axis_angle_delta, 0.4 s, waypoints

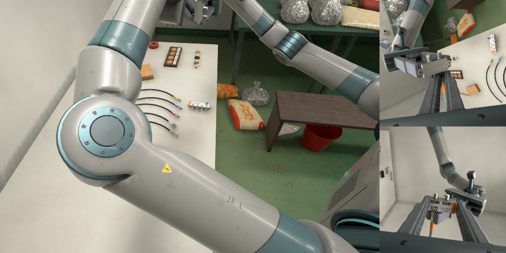R 671 -96 1294, -37 93 4, 2 -4 100, 54. L 694 -73 1282, 31 -71 -64, -26 58 -77, 11. Camera 239 440 1584, 43 -49 -76, -75 -66 0

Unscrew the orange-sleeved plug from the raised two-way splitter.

right position: -0.2 0.5 0.2; rotation: -0.91 -0.41 0.00 20.1; gripper: 4.4
left position: 0.2 -0.2 0.1; rotation: 0.92 0.39 0.02 20.4; gripper: 0.0
